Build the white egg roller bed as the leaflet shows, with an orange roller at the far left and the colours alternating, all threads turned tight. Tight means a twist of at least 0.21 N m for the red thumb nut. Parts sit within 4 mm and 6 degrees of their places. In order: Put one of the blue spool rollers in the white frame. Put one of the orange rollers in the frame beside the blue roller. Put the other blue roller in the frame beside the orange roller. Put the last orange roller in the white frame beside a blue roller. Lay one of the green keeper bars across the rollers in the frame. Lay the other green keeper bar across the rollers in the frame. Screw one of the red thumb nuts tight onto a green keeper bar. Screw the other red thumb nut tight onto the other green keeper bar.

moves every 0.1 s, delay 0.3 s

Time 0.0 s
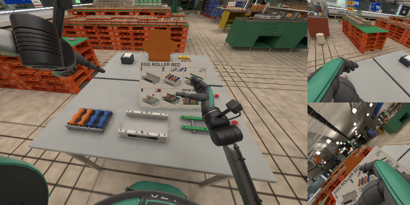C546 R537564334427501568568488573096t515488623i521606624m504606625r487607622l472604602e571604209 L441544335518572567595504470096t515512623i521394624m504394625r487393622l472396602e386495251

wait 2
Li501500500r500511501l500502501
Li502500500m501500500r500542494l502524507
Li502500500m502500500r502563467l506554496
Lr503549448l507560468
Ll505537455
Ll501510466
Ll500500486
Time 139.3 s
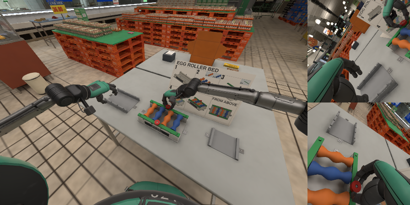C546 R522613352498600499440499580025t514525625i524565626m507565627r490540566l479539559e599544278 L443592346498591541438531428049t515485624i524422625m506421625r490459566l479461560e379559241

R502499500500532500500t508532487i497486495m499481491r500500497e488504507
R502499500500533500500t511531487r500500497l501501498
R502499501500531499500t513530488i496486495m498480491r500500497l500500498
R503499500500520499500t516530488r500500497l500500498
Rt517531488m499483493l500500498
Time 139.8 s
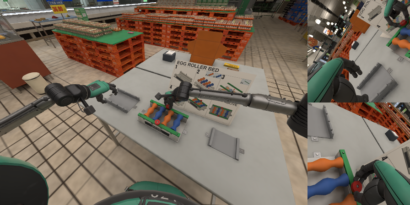C546 R522613352498600499488501599019t508531623i525563625m507566626r490540563l479539556e595545280 L443591346498591541438531428049t515485624i524422625m506421625r490459566l479461560e379559241

Rt518531488i497485495m500484493r500501497l500501498
hold
R501499499500502500500t519531487i496485494l500501498
R501499500500509500500i496484494m500483492r499501499
R501499499500517500500e488501506
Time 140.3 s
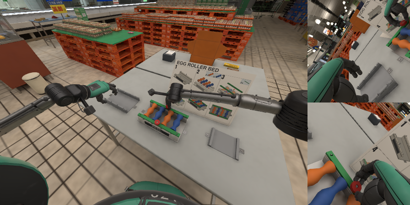C546 R523613352498600500517500599017t507531623i525563625m506563625r491540558l479540553e591547282 L443592346498591541438531428049t515485624i524422625m506421625r490459566l479461560e379559241

R499499499500521500500t520531486m500485492r499501499l500501499
R498499499499520500500
R498499499499513500500t521531486i495482493m499486493r500502499
Rt521530486m499490495
Ri497481492m499493497
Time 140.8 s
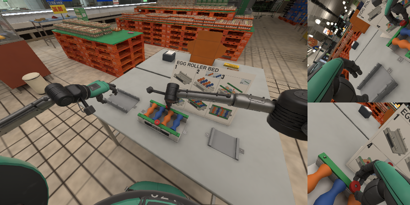C546 R523613352498600500536500593016t507532623i525564625m507562624r490542556l478541551e587547284 L443592346498591541438531428049t515485624i524422625m506421625r490459566l479461560e379559241

hold
Rt513522492i498485495m500496499
Rt505508498i498495499m501500500
Rt500499500i499500500m500502500
R494498502t500499500i499501500m500503500
R494495502t501498500i500502500m500503500
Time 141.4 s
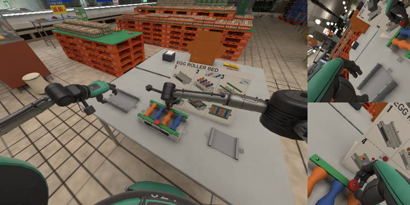C546 R524613351499600499547501588012t510533623i524565625m506555622r490543556l478542551e584548285 L443591346498591541438531428049t515485624i524422625m506421625r490459566l479461560e378559241

R494484501501497500500t502498500i500502500m501504501
R497474499500491498500t503494500i500505500m501507501r500499501l500499501e507483500
R505472493500478494500t504488501i500510500m500514502r500499502e521478494
R516475485502465490500t503488501i500510500m500515502r500498506l501498505e537478484
R528480476503462489500t503492501i501505500r500499504l501499504e549481472
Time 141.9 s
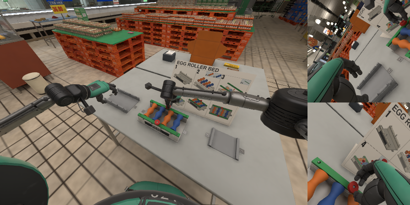C546 R523609351499600500544500590019t510530623i523568625m506560622r490543556l478542551e585547284 L443592346498591541438531428049t515485624i524422625m506421625r490459566l479461560e379559241

R536482470504463490500m500505501r500499506l501499506e554482461
R539486466504464492500r500499505
R540489464505465493500l500499503
R541490464507464494500
R541491465508463494500r500500501l500500501
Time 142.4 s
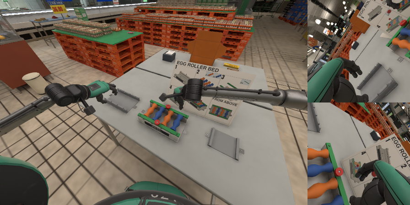C546 R537597341515598511482492598045t514517624i524577625m506577625r490541563l479540557e605536273 L443592346498591541438531428049t515485624i524422625m506421625r490459566l479461560e379559241

R534492471507468496500
R526494478506475498500
R523495482505478499500
R522495484504483500500
R521495486503489500500
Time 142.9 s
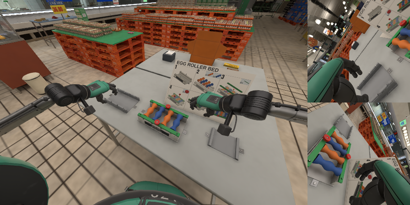C546 R557592324512593534427485567046t514516624i524577625m506577625r490540566l478539559e627533237 L443591346498591541438531428049t515485624i524422625m506421625r490459566l479461560e379559242

R514497490502494500500
hold
R501500500
R500500501499500500500
hold
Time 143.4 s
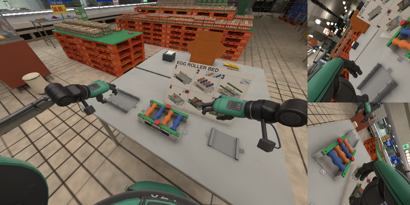C546 R566589317503590543414481547046t514516624i524577625m506577625r490540566l478539559e630534217 L443591346498591541438531428049t515485624i524422625m506421625r490459566l479461560e379559241

hold
hold
hold
hold
R500500500
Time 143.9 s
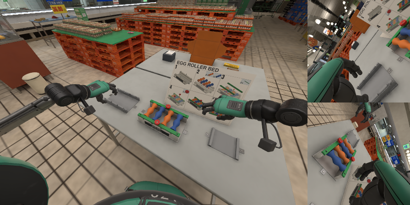C546 R566589317503591542414481547046t514516624i524577625m506577625r490540566l478539559e630534217 L443591346498591541438531428049t515485624i524422625m506421625r490459566l479461560e379559241

hold
hold
hold
hold
hold
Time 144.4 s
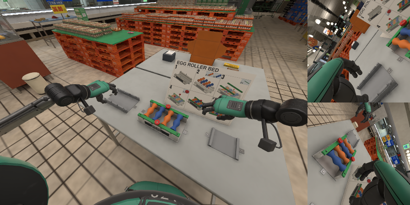C546 R566589317503591542414481547046t514516624i524577625m506577625r490540566l478539559e630534217 L443591346498591541438531428049t515485624i524422625m506421625r490459566l479461560e379559241

hold
hold
hold
hold
hold
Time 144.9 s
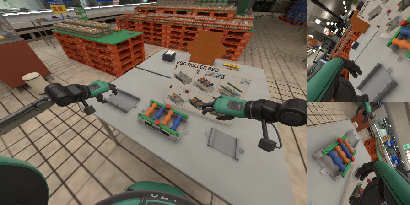C546 R566589317503591542414481547046t514516624i524577625m506577625r490540566l478539559e630534217 L443591346498591541438531428049t515485624i524422625m506421625r490459566l479461560e379559241

done
